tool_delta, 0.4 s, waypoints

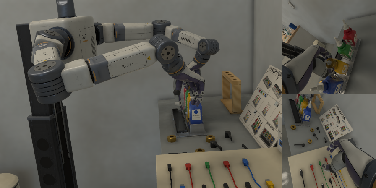R 124 315 1002, 0 100 1, 78 -1 63, 53, tips 15 13 124, 24 81 126, 7 81 125, -10 40 66, -21 39 59. L 212 392 1517, 1 100 0, 76 0 -66, 30, tips 14 -22 124, 25 -68 125, 7 -67 125, -10 -43 56, -22 -42 51. Base. Camera 587, -2 26 97, 100 9 0

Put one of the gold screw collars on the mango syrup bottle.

R500500501t500500500i500500499m500500500r500500499l500500500 L501501501500499433515t500509500i500490501m500490500r500501502l500501501
